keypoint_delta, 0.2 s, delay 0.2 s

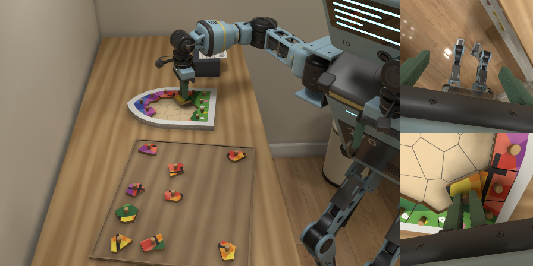R -64 864 1397, 0 100 0, -35 0 94, 11. L 395 626 751, 0 100 0, -66 0 75, 110. Base. Camera 915, 0 60 80, 100 1 0

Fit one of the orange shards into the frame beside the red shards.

R501509501498501503501501495 B500500500
